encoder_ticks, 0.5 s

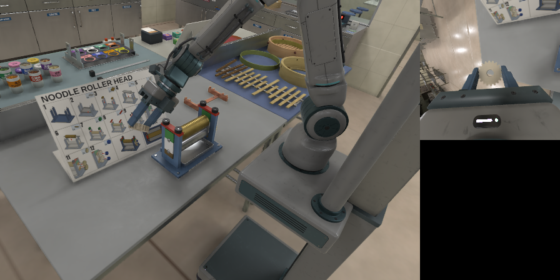R joints -31 20 0 123 -99 -28 -37, 446 353 268, 17 64 -75, 0 -76 -65, 50. Torso joints 595. Base. Camera -50 713 717, 44 -64 -63, -76 -64 12
1695,2271,2049,3448,921,1732,1629,50,595,0,0,2048

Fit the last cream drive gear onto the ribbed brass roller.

1869,2233,1957,3537,868,1521,1711,40,595,0,0,2048
